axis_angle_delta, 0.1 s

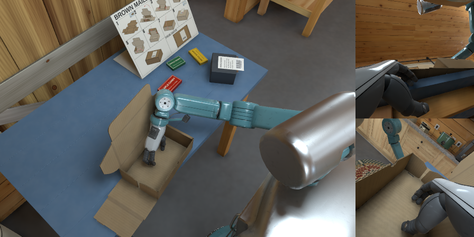R 515 21 838, -13 0 -99, -14 99 2, 54, tips 13 12 125, 21 82 125, 4 81 125. L 406 284 764, 72 -70 3, 0 -3 -100, 55, tips 15 -11 124, 21 -81 125, 4 -81 125. Base. Camera 151 387 1823, 35 -45 -82, -77 -64 3

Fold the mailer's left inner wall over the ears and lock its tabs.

right position: -0.1 -0.3 -1.2; rotation: -0.87 0.49 -0.03 1.5; gripper: 5.8; thumb: 0.1 0.0 0.0; index: 0.0 0.0 0.0; middle: -0.1 0.7 0.3
left position: 0.0 -0.1 0.3; rotation: -0.75 -0.66 0.00 1.1; gripper: 5.5; thumb: 0.0 0.0 0.0; index: -0.1 0.0 0.0; middle: 0.0 -0.1 0.0
base: 0.0 0.0 0.0
